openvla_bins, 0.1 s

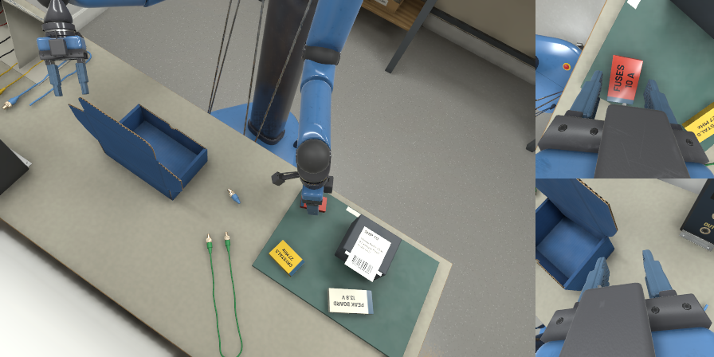R -485 -218 909, 8 97 24, -97 13 -19, 50. L 126 56 993, 12 47 88, -17 88 -44, 62. Base. Camera 1754, 13 -43 -89

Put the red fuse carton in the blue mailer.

128 128 128 128 128 128 137 128 129 131 128 128 128 167 128 128 128
